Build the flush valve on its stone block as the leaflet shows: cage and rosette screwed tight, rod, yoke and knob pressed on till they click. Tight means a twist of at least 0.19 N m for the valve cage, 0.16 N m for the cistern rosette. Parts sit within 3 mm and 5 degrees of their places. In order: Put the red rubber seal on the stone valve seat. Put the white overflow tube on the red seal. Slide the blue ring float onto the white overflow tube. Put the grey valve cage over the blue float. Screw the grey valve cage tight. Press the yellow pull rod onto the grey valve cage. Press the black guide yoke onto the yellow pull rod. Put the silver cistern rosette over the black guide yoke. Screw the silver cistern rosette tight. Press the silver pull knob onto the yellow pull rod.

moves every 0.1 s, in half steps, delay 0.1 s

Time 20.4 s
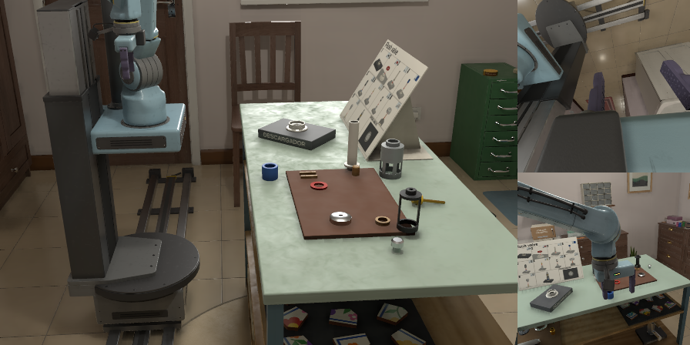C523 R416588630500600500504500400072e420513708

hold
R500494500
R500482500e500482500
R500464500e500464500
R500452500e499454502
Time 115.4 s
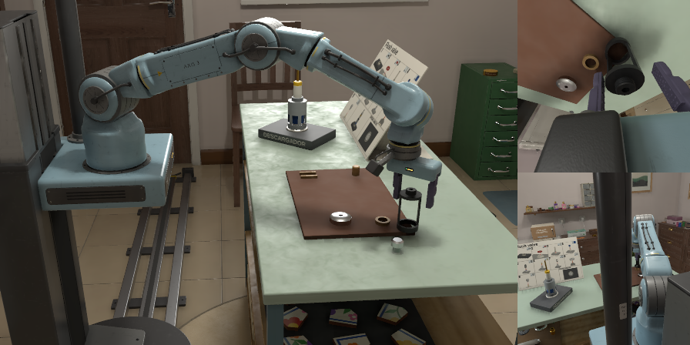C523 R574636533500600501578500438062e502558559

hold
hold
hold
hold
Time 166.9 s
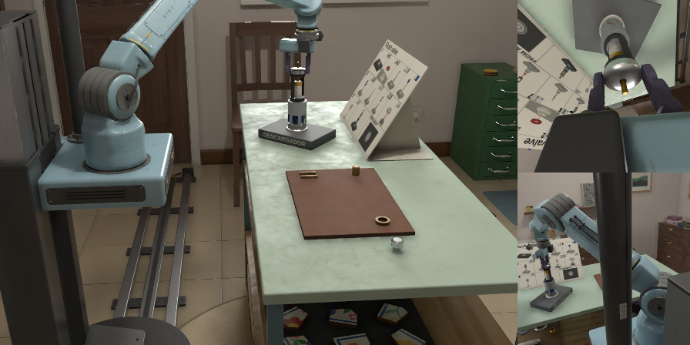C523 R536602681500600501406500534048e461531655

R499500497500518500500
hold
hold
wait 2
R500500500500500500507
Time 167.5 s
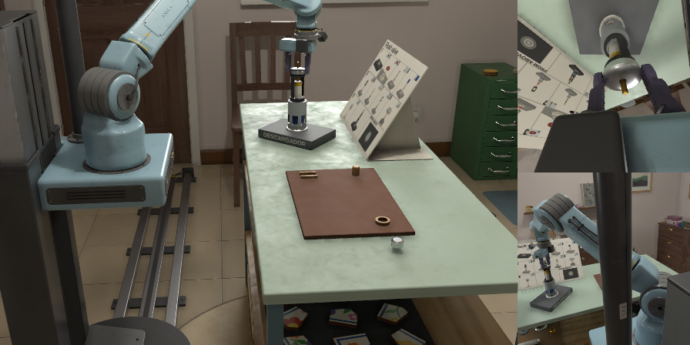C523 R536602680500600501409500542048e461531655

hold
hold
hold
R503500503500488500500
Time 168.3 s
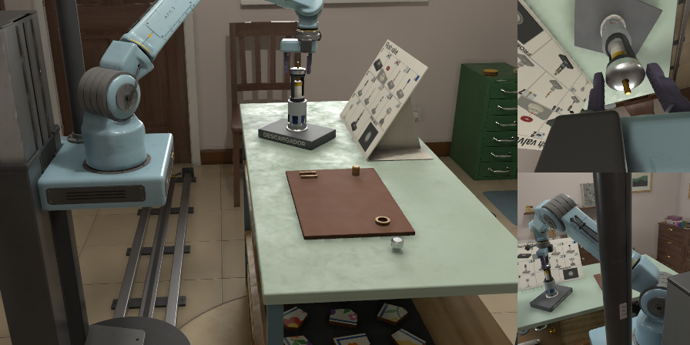C523 R537602683500600500400500500055e464531653

R497498524502392501500
R491498522502390501500
R485500521501392498500
R480500519501390498500
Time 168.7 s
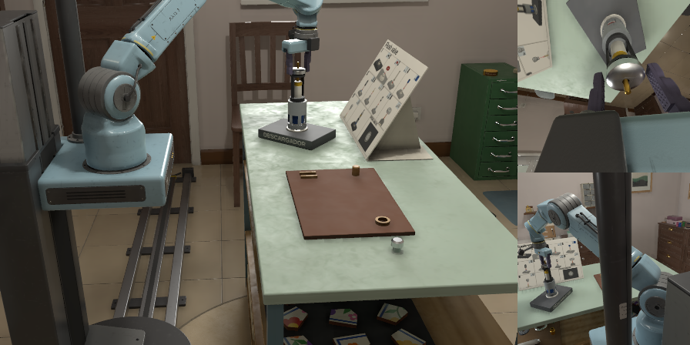C523 R535602688500600500431500427055e467530649

R479500514500390500500
R478498510500390500500
R476500503500392500500
R473500498500390500500
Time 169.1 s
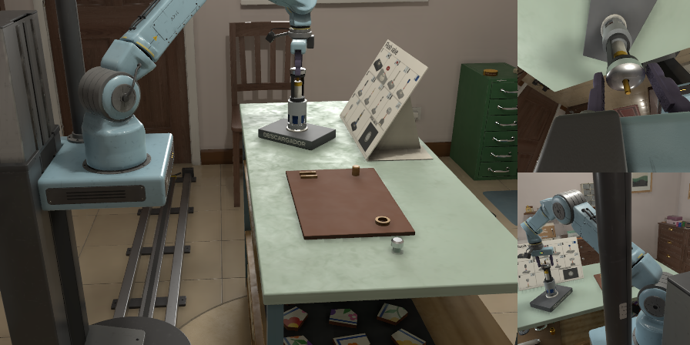C523 R530602690500600500517500401055e468526644

R475500492500392500500
R476500488500390500500
R479498485500392500500
R485498481500394500500
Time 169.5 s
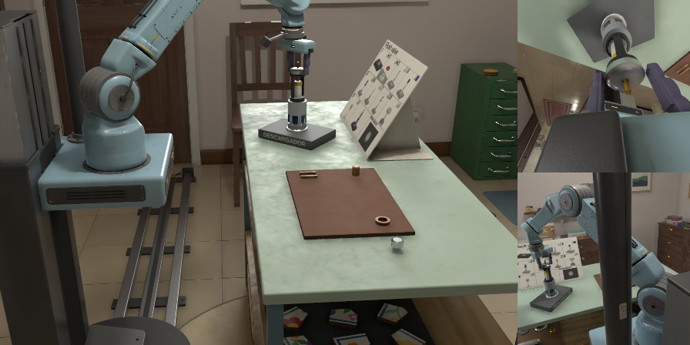C523 R525602688500600500577500437055e468522637

R488500477500390500500
R493500475500392500500
R498500474500390500500
R503498476502392501500
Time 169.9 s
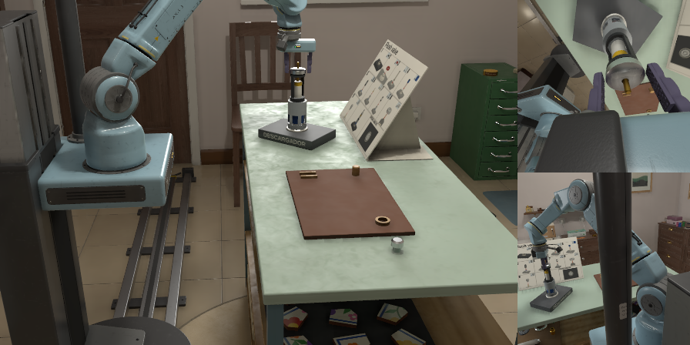C523 R524602682500600499597500523055e471519629

R507500477502394501500
R513500479500396500500
R516500482500396500500
R517500486500404500500
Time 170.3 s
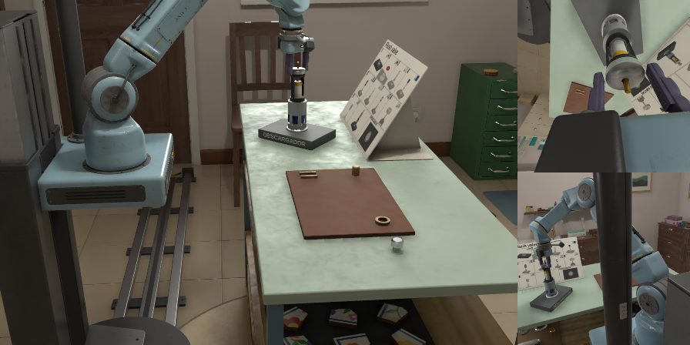C523 R527602678500600500553500585055e476520622

R516500490500426500500
R509500497500456500500
R503500503500494500500
R498500506500516500500
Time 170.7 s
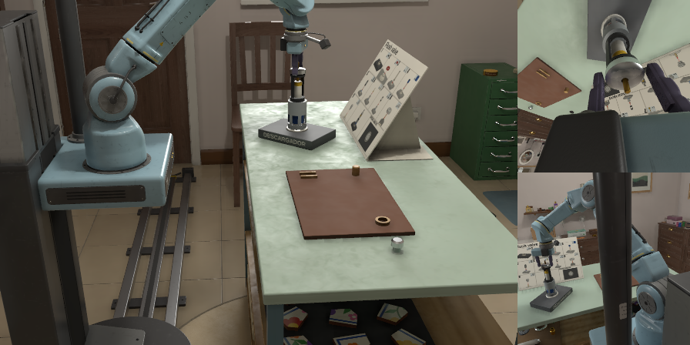C523 R528602677501600500530500595055e478521620

R498500506500514500500
hold
hold
hold
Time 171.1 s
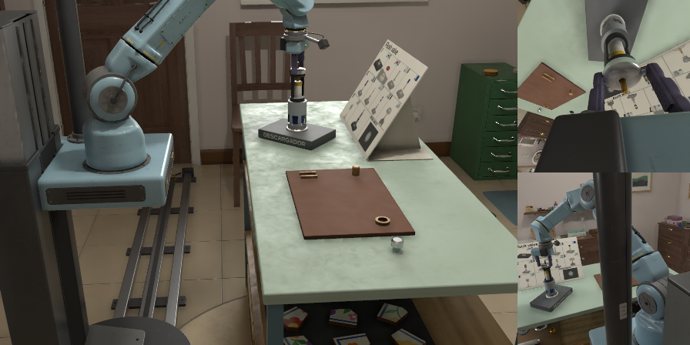C523 R528602678500600500536500593055e478521620

R500500500500500500492
hold
hold
hold
hold
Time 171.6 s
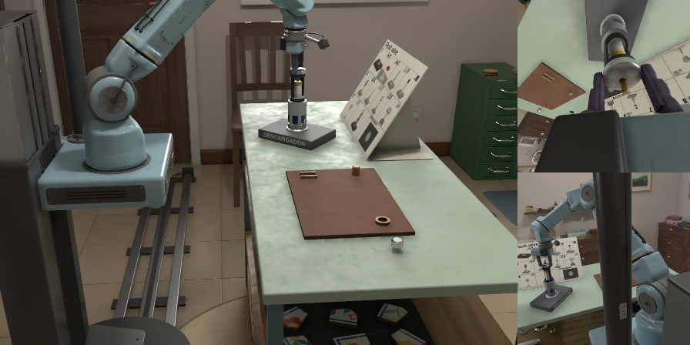C523 R528602678500600500536500593047e478521620

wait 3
R496500501500516500500
R492500504500538500500
R489500507500562500500
R488500511500578500500e477492526
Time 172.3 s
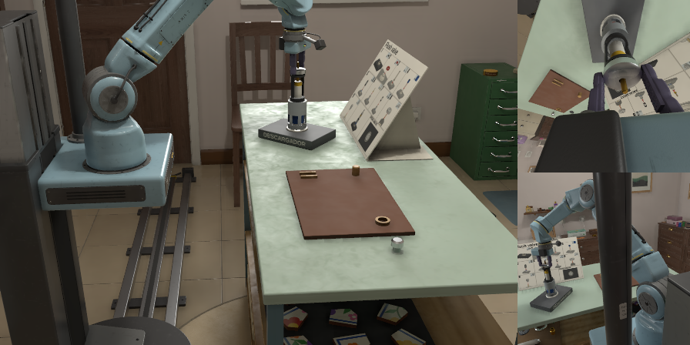C523 R527602678500600500559500580047e476520622

R489500515500588500500
R491500516500592500500
R492502519500594500500
R496502520500594500500
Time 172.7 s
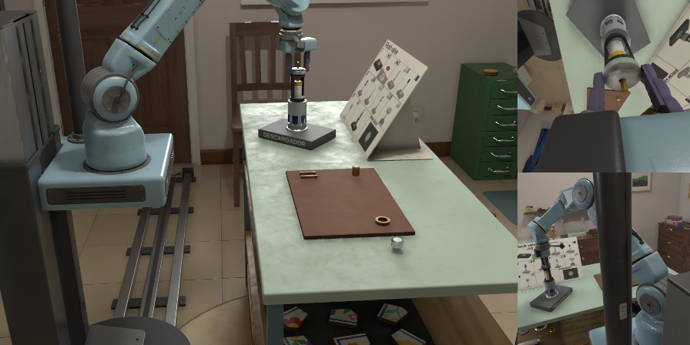C523 R525602682500600500597500526047e472520628

R500502519500592500500
R503502518499584502500
R504502514499568502500
R503502509500546500500
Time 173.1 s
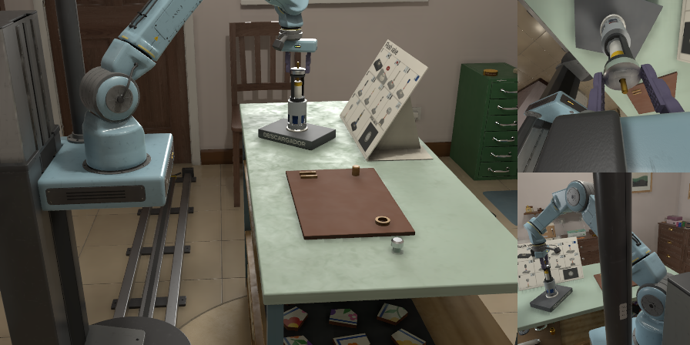C523 R525602685500600500594500465047e469521634

R503502505500524500500
hold
hold
hold
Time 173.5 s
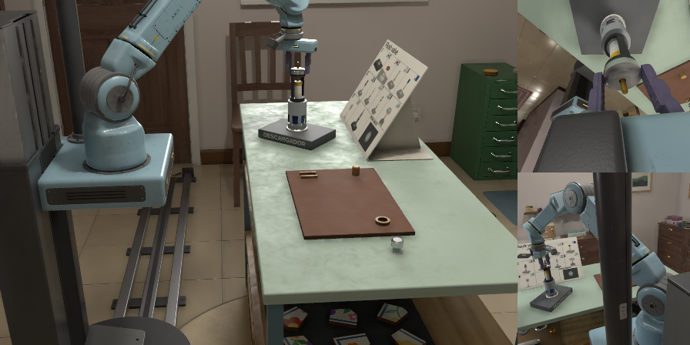C523 R525602686500600500590500456047e469521635

hold
R501500503500516500500
R505500506500536500500
R508500509500558500500
R511500512500576500500
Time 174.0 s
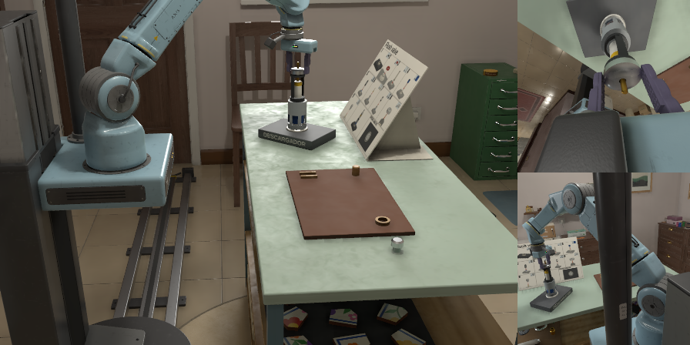C523 R526602687500600500576500435047e469522637

R515500511498588499500
R517502507500588500500
R517502505500590500500
R518502502499590502500
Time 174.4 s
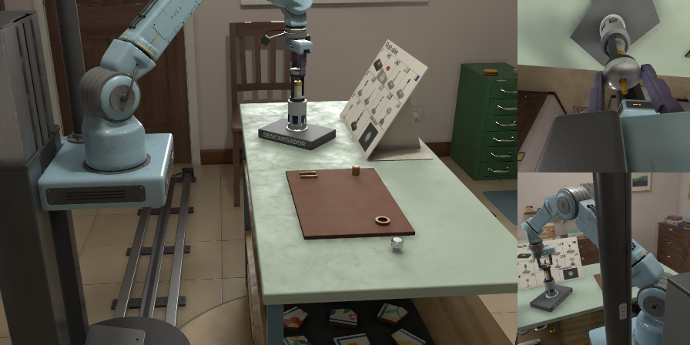C523 R530602689500600500520500402047e467525643

R517502499500588500500
R516502497500582500500
R512502495500562500500
R508502496500542500500
